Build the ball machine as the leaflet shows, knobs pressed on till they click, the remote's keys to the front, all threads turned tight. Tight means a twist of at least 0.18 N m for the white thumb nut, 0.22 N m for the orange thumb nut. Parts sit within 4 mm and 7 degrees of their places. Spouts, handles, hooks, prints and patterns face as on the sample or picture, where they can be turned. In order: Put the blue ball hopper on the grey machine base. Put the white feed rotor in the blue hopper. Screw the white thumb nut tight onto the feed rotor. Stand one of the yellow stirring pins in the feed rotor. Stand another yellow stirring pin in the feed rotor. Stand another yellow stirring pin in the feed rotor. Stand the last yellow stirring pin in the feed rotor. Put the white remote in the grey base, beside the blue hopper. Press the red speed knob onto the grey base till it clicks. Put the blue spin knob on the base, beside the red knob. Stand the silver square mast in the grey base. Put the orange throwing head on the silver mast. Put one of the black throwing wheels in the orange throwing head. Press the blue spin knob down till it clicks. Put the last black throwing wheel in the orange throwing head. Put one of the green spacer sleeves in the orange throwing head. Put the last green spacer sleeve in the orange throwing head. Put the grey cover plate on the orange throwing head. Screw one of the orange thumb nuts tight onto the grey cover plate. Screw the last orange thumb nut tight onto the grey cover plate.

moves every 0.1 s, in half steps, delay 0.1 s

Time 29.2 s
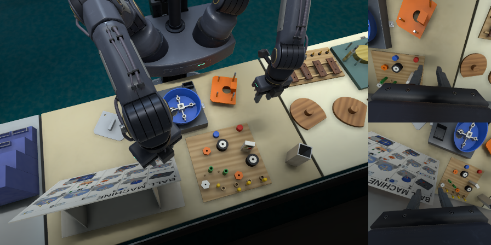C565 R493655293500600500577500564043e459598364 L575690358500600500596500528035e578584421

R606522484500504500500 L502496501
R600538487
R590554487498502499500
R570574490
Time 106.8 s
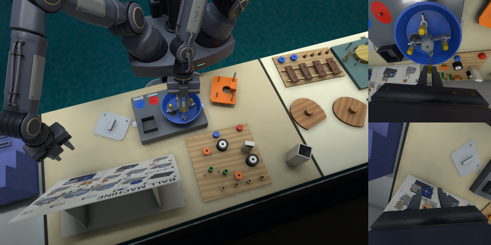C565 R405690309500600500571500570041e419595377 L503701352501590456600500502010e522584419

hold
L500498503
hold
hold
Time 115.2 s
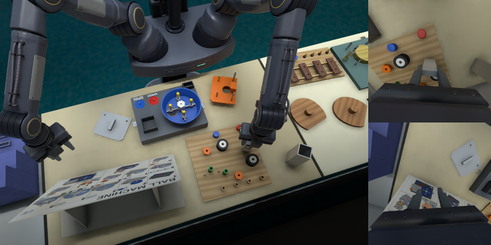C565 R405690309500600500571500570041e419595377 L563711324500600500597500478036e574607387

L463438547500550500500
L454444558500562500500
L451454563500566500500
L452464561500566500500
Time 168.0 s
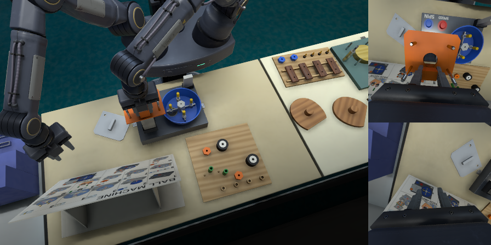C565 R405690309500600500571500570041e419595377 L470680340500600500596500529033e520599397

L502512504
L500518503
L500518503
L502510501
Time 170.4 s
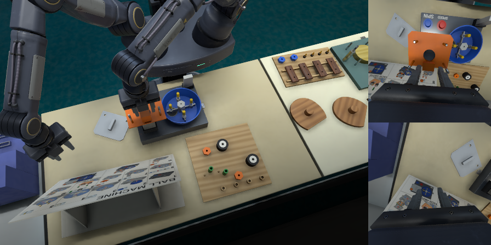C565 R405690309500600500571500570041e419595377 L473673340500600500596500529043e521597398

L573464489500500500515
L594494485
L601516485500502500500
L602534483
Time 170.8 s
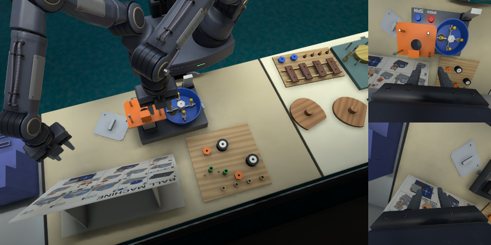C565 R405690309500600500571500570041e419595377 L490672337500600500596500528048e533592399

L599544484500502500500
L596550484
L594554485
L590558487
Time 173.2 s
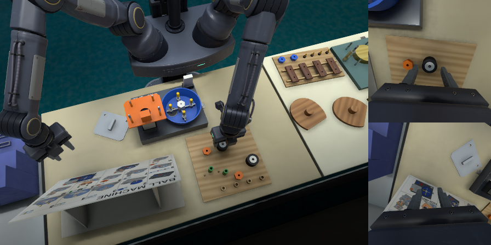C565 R405690309500600500571500570041e419595377 L541720327500600500597500526058e555608383

L502540501
L500544503
L500532503
L500516503
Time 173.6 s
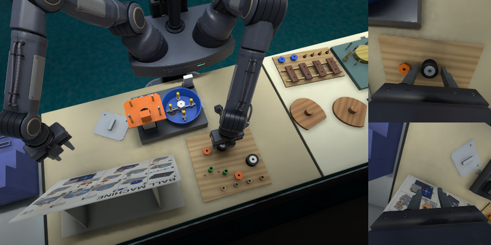C565 R405690309500600500571500570041e419595377 L541728327500600500597500526058e555613379

L502504501
hold
L500500503499500502460
L500498503500500500460
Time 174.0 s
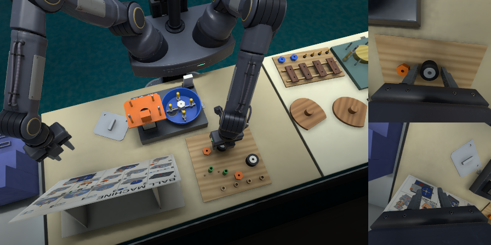C565 R405690309500600500571500570041e419595377 L541729327500600500597500526058e555613379

L502498501500500500460
hold
L500500503500500500460
L500500503500500500490
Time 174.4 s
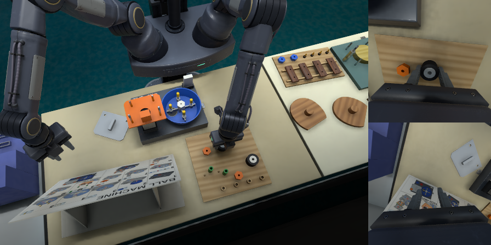C565 R405690309500600500571500570041e419595377 L541729327500600500597500526043e555613379

L500500503500500500490
L500500503500500500490
hold
hold
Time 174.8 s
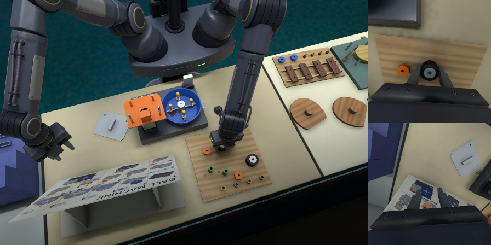C565 R405690309500600500571500570041e419595377 L541729327500600500597500526043e555613379

hold
hold
hold
L500474503
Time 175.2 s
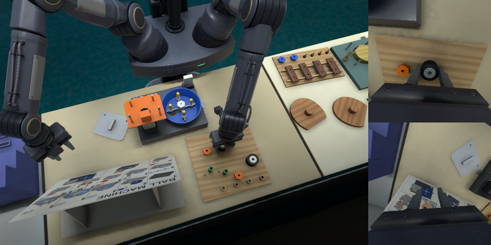C565 R405690309500600500571500570041e419595377 L541729327500600500597500526043e555613379

L500444503
L493418502
L485402506
L474398511e502452541
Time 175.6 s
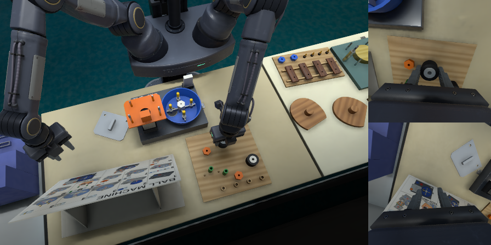C565 R405690309500600500571500570041e419595377 L538711327500600500597500526043e555604385

L463400513e497456540
L453408517e485460536
L443412520
L435418521
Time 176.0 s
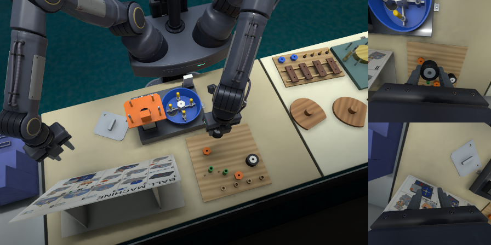C565 R405690309500600500571500570041e419595377 L529693330500600500597500526043e552595394

L431426523
L424434526
L417438528499498502500
L414444529
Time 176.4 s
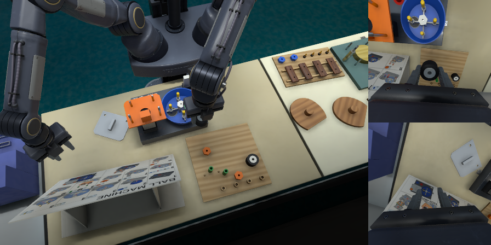C565 R405690309500600500571500570041e419595377 L512679335500600500596500526043e546590400

L414452529
L409458529
L407464531502500501500
L403468533
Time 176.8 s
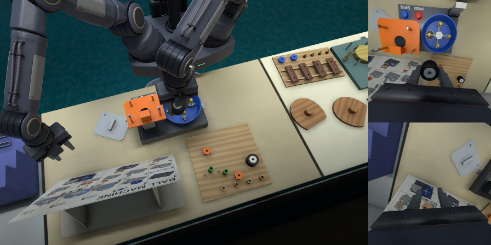C565 R405690309500600500571500570041e419595377 L493669341500600500596500527043e537589403

L405476531500498500500
L402484532
L402494532
L405510531
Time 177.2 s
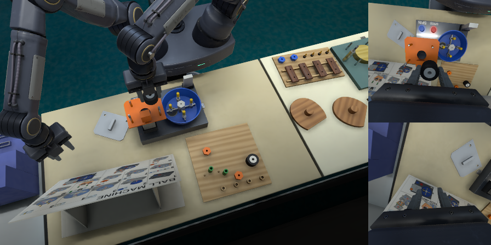C565 R405690309500600500571500570041e419595377 L471666348500600500596500528043e524591404

L414526529
L433542523
L459548515
L484542508
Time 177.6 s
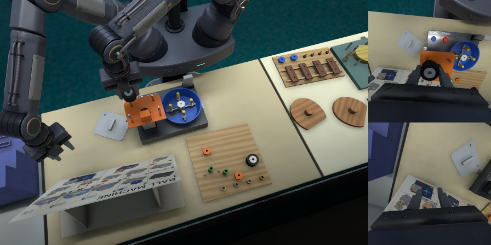C565 R405690309500600500571500570041e419595377 L456674352500600500596500528043e514597403

L496530505
L502514501
hold
hold
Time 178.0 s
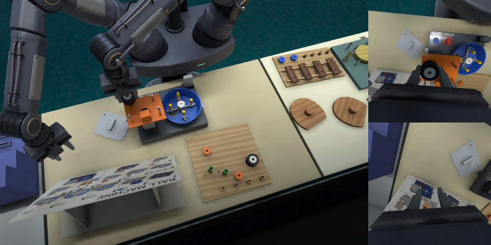C565 R405690309500600500571500570041e419595377 L456678353500600500596500528043e513598402

hold
hold
L502498504
hold
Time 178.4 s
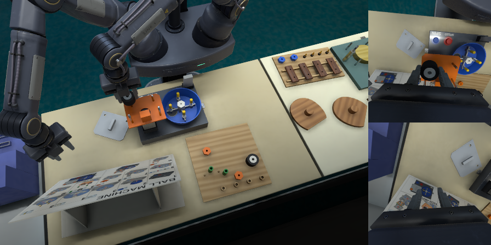C565 R405690309500600500571500570041e419595377 L456678353500600500596500528043e513598402

hold
hold
hold
hold
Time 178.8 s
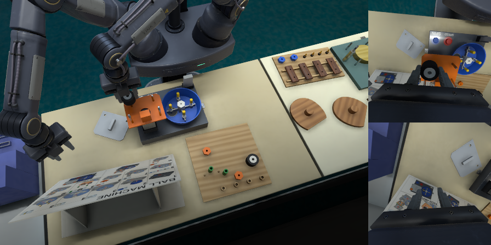C565 R405690309500600500571500570041e419595377 L456678353500600500596500528043e513598402

hold
L502506501
L500514503
L500520503
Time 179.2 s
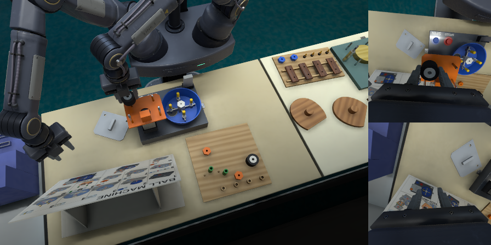C565 R405690309500600500571500570041e419595377 L456680353500600500596500528043e513598402

L500518503
L502512501
hold
hold
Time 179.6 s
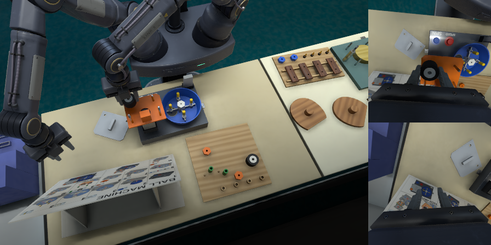C565 R405690309500600500571500570041e419595377 L456683353500600500596500528043e512599401

hold
L500514503
L500530503
L503532502
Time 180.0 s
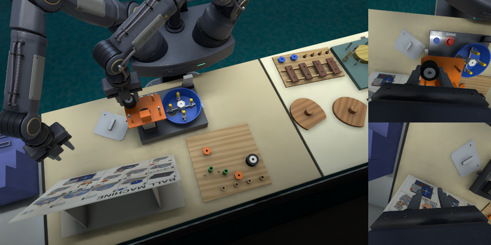C565 R405690309500600500571500570041e419595377 L455686353500600500596500527043e511600401

L503524502500498500510
hold
L500502503
hold
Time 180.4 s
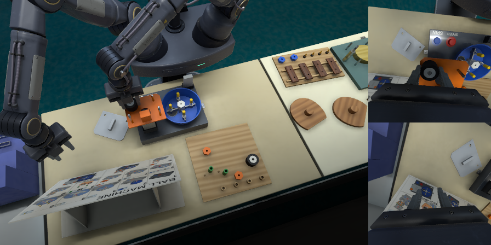C565 R405690309500600500571500570041e419595377 L456690353500600500596500528053e511601400

hold
hold
L500474503
L501450506497500500500
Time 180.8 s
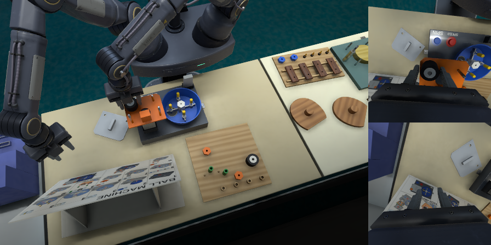C565 R405690309500600500571500570041e419595377 L455688353500600500596500528053e511600400

L501442518494494498500
L505454534488486496486
L504480555480478493500
L505510571476472489500
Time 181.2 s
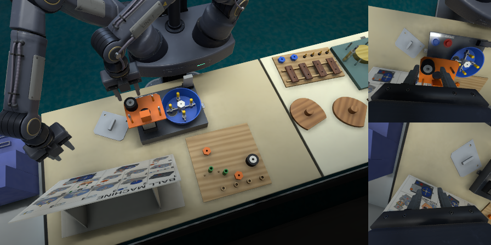C565 R405690309500600500571500570041e419595377 L456679359503600492593500537053e512593410

L505544571477472488500
L505568554483478490500
L505586531489488494500
L502596514
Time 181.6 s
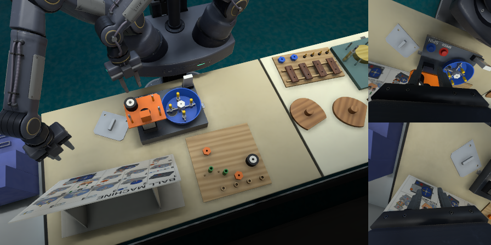C565 R405690309500600500571500570041e419595377 L457692370512597479586500552039e503593421

L504590505
L502576504
L500554503500500500500
L500534503
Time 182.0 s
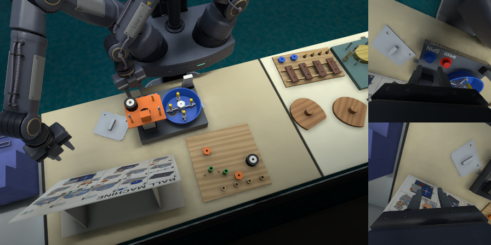C565 R405690309500600500571500570041e419595377 L457709371513597479585500552039e496600418

L500514503
hold
hold
L502514501
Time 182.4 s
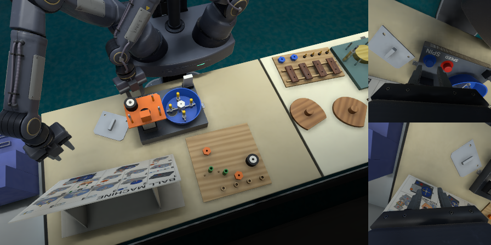C565 R405690309500600500571500570041e419595377 L457711371513597479585500552039e495601418

L502530501
L502532501
L500524503
L500514503
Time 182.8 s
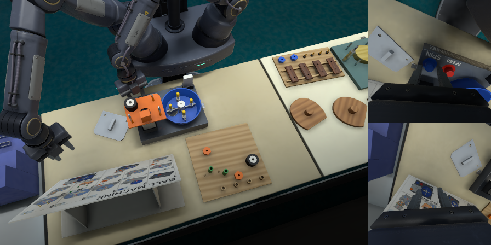C565 R405690309500600500571500570041e419595377 L457717371513597479585500552039e492604417

hold
hold
L502498501500500500461
hold
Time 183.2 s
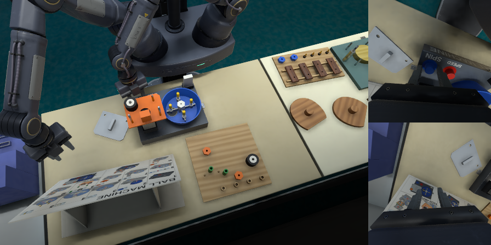C565 R405690309500600500571500570041e419595377 L457718371513597479585500552039e492604416

hold
hold
hold
hold
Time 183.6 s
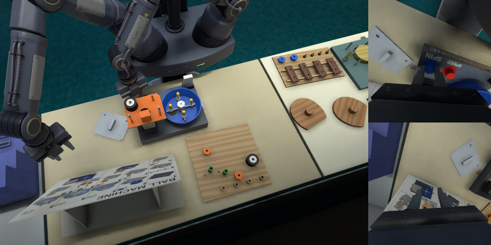C565 R405690309500600500571500570041e419595377 L457718371513597479585500552024e492605416

hold
hold
L502508501
L502518501
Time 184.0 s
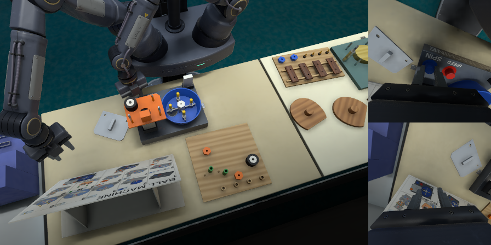C565 R405690309500600500571500570041e419595377 L457718371513597479585500552024e492605416

L503526500
L503534500
L506536499
hold
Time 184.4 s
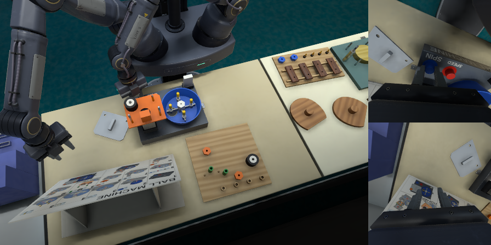C565 R405690309500600500571500570041e419595377 L457719371513597479585500552024e491605416

hold
L503520502
L502506504
L502500504
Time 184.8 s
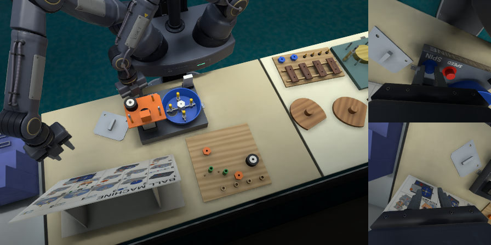C565 R405690309500600500571500570041e419595377 L457719371513597479585500552024e492605417

L500494503
hold
hold
hold
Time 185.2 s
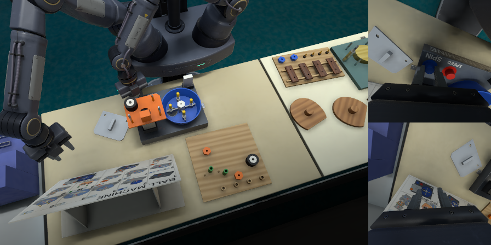C565 R405690309500600500571500570041e419595377 L457719371513597479585500552024e492605417

hold
L500496503
L500498503500500500510
hold
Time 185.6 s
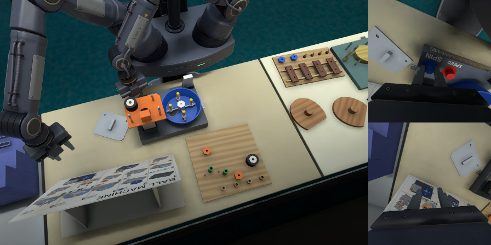C565 R405690309500600500571500570041e419595377 L457719371513597479585500552024e492605417

hold
hold
hold
hold
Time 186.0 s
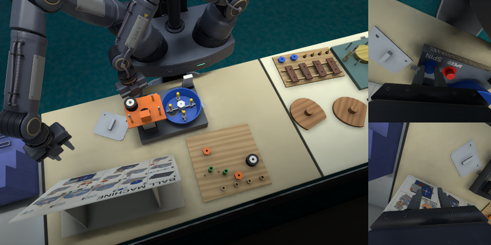C565 R405690309500600500571500570041e419595377 L457719371513597479585500552024e492605417

hold
hold
hold
hold
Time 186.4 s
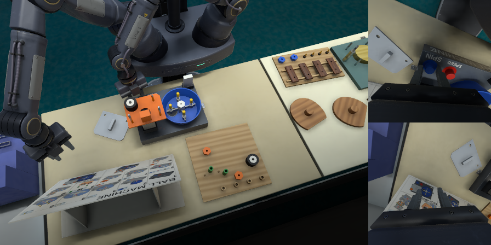C565 R405690309500600500571500570041e419595377 L456718371513597479585500552034e492605417

hold
L503474502500500500525
L503444502
L503414502e540458510
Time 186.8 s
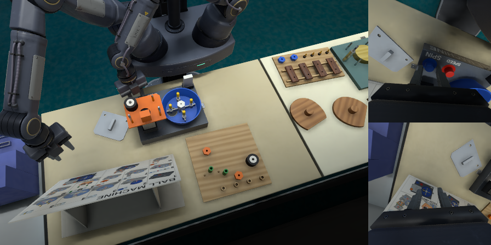C565 R405690309500600500571500570041e419595377 L457713371513597479585500552034e494602418

L506398499
L515392494
L522394491502502501500
L535398483
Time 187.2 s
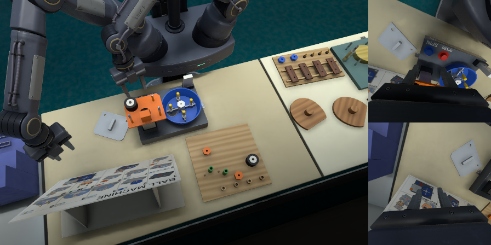C565 R405690309500600500571500570041e419595377 L459691369512597480586500551059e505591421

L547408477502504501500
L561420471503504502500
L573434465504504501500
L584450457504506501500
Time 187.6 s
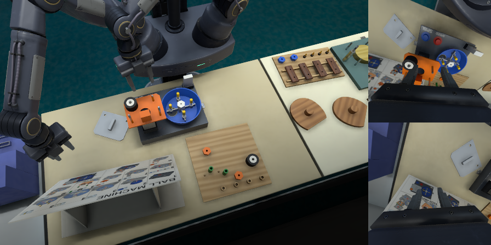C565 R405690309500600500571500570041e419595377 L474672361510598482588500548059e520584421

L589468457506506502500
L593484455505506504500
L596494451505508504500
L596506451504508501500
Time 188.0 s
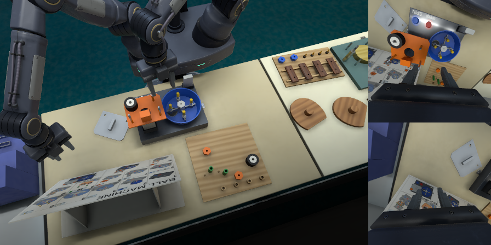C565 R405690309500600500571500570041e419595377 L491669352507599485590500544059e533581417

L595514453504506501500
L593522455505506504500
L592526456505506504500
L593530455504506501500
